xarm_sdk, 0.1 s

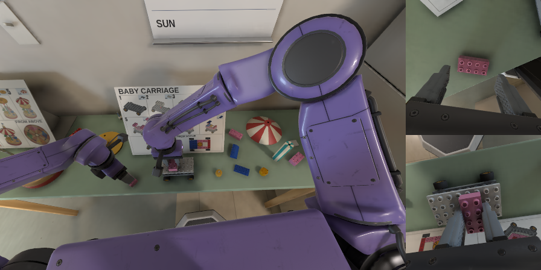R 362 78 87, 0 0 -100, 7 100 0, 31. L 342 270 77, 0 0 -100, -69 -73 -1, 76. Base. Camera 120 -8 618, 55 -7 -83, -12 -99 0
right.set_servo_cartesian([361.6, 78.2, 86.8, -179.9, -0.1, 176.1])
right.set_gripper_position(277)
left.set_servo_cartesian([341.5, 269.8, 76.5, -179.7, -0.1, -43.3])
left.set_gripper_position(687)
base.move(0.0, 0.0, 0.0)

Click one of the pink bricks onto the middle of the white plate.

right.set_servo_cartesian([359.0, 80.7, 85.7, -179.9, -0.1, 176.1])
right.set_gripper_position(175)
base.move(0.1, 0.0, 0.0)
